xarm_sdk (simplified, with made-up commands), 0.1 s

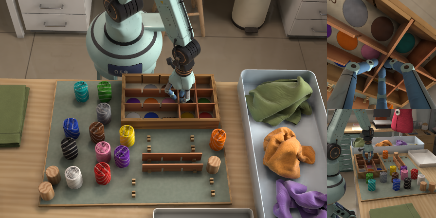R 275 203 885, 0 -2 -100, 5 100 -2, 14, tips 0 -18 147, 11 8 145, -11 8 146. Base. Camera 1279 6 2206, -58 8 -81, 7 100 5
arm.set_servo_cartesian([274.7, 203.1, 884.9, -178.9, 0.3, 177.2])
arm.set_gripper_position(81)
arm.move_thumb(0.0, -17.7, 146.5)
arm.move_index(10.7, 7.5, 145.3)
arm.move_middle(-11.0, 7.8, 146.2)
base.move(0.0, 0.0, 0.0)

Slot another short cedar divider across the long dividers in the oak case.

arm.set_servo_cartesian([274.8, 203.1, 893.9, -178.9, 0.3, 177.2])
arm.set_gripper_position(104)
arm.move_thumb(0.0, -16.9, 146.4)
arm.move_index(15.7, 8.6, 146.3)
arm.move_middle(-14.2, 8.8, 146.5)
